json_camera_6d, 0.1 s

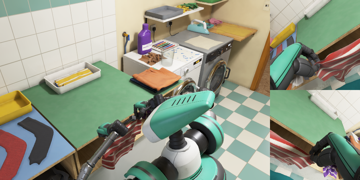R 16 160 1333, -15 77 62, -69 -53 50, 0, tips 14 38 124, 23 49 125, 6 50 124, -10 43 56, -22 42 51. L -144 252 1197, -7 73 68, 69 53 -50, 0, tips 17 -40 123, 24 -55 125, 6 -55 124, -11 -43 56, -22 -42 51. Base. Camera 1791, 0 -83 -55
{"right": {"position": [0.016, 0.160, 1.333], "rotation": [-0.710, 0.347, -0.613, -0.688, -0.530, 0.496], "gripper": 0.000, "thumb": [0.014, 0.038, 0.124], "index": [0.023, 0.049, 0.125], "middle": [0.006, 0.050, 0.124], "ring": [-0.010, 0.043, 0.056], "little": [-0.022, 0.042, 0.051]}, "left": {"position": [-0.144, 0.252, 1.197], "rotation": [0.724, -0.428, 0.540, 0.685, 0.530, -0.499], "gripper": 0.000, "thumb": [0.017, -0.040, 0.123], "index": [0.024, -0.055, 0.125], "middle": [0.006, -0.055, 0.124], "ring": [-0.011, -0.043, 0.056], "little": [-0.022, -0.042, 0.051]}, "base": [0.000, 0.000, 0.000]}

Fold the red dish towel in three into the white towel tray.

{"right": {"position": [0.015, 0.132, 1.316], "rotation": [-0.709, 0.347, -0.614, -0.686, -0.539, 0.488], "gripper": 0.000, "thumb": [0.017, 0.058, 0.117], "index": [0.021, 0.041, 0.122], "middle": [0.005, 0.042, 0.120], "ring": [-0.010, 0.042, 0.056], "little": [-0.021, 0.041, 0.051]}, "left": {"position": [-0.145, 0.224, 1.180], "rotation": [0.725, -0.422, 0.544, 0.682, 0.544, -0.488], "gripper": 0.000, "thumb": [0.017, -0.056, 0.117], "index": [0.022, -0.047, 0.122], "middle": [0.005, -0.048, 0.121], "ring": [-0.011, -0.044, 0.055], "little": [-0.021, -0.041, 0.051]}, "base": [0.000, 0.000, 0.000]}
